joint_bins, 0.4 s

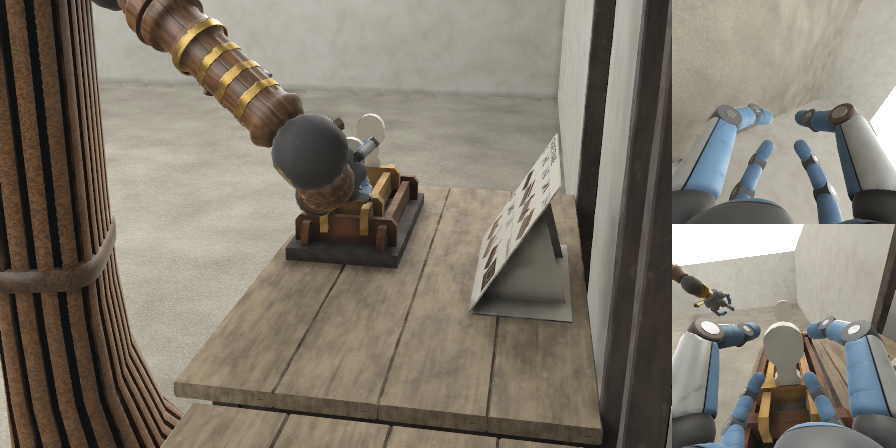R joints 46 61 -134 114 -96 -26 -76, 488 152 998, 30 95 -2, 59 -21 -78, 96, tips 0 -58 179, 57 0 179, 0 57 179, -58 0 178. L joints 107 99 -142 110 0 -58 17, 302 926 979, 26 81 -53, -76 51 40, 51, tips 0 35 179, 36 0 179, 0 -36 179, -35 0 179. Torso joints 445. Base. Camera 294 -1710 1500, 9 94 -33, 100 -9 0

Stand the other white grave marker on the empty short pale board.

153 161 124 171 216 154 53 125 128 128 128 128 128 128 128 128 128 128 128 128 128 128 128 127 128 129 128 67 128 128 128 128 128 128 128 128 128 128 128 128 128 128 128 128
